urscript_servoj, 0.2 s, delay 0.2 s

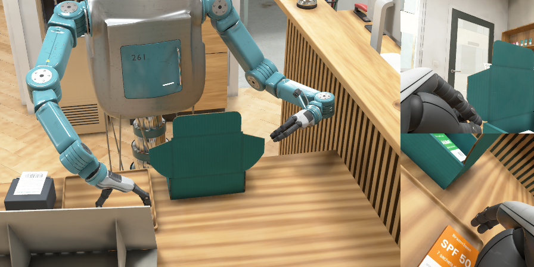R joints 77 27 -88 44 121 -61 -80, 584 -189 854, 0 0 -100, 12 99 0, 96, tips 15 -20 118, 21 114 119, 4 115 121. L joints 13 29 20 75 109 -83 -41, 452 315 928, 3 -87 -49, -83 25 -50, 0, tips 15 -41 124, 22 -51 125, 4 -50 125. Torso joints 329. Base. Camera 1937 -327 1913, -83 22 -52, 27 96 -1
servoj([1.3436, 0.4656, -1.5404, 0.7701, 2.1127, -1.0710, -1.4002]) # right
rq_move(0) # right
set_thumb([0.015, -0.020, 0.118]) # right
set_index([0.021, 0.114, 0.119]) # right
set_middle([0.004, 0.115, 0.121]) # right
servoj([0.2345, 0.4984, 0.3424, 1.3148, 1.8941, -1.4451, -0.7114]) # left
rq_move(255) # left
set_thumb([0.015, -0.041, 0.124]) # left
set_index([0.022, -0.051, 0.125]) # left
set_middle([0.004, -0.050, 0.125]) # left
set_torso([0.329])
set_base([0.000, 0.000, 0.0000])

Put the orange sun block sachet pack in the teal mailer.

servoj([1.2771, 0.3773, -1.5005, 0.5843, 2.1198, -1.0909, -1.5311]) # right
set_index([0.021, 0.115, 0.119]) # right
set_thumb([0.015, -0.045, 0.123]) # left
set_index([0.021, -0.048, 0.124]) # left
set_middle([0.005, -0.049, 0.125]) # left
